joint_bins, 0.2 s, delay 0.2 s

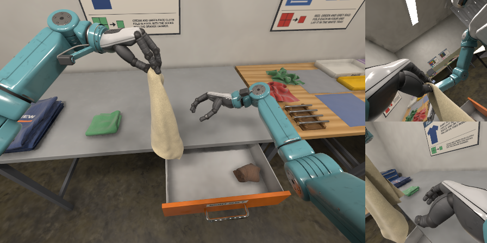R joints 47 19 -17 65 85 -74 1, 567 -112 999, -34 77 -53, 91 41 2, 45, tips 15 17 124, 21 77 125, 4 77 126. L joints 82 22 -52 62 136 -80 -60, 506 22 1219, -23 -64 -73, 12 73 -68, 0, tips 16 -40 124, 22 -50 126, 4 -43 124. Torso joints 351. Base. Head -6 46. Camera 134 -8 1408, 69 -7 -72, -10 -99 0

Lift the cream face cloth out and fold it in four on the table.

130 127 128 124 129 126 126 121 128 128 128 128 128 128 128 128 128 130 124 128 121 129 121 126 0 128 128 128 128 128 128 128 128 128 128 128 128 128 128 128
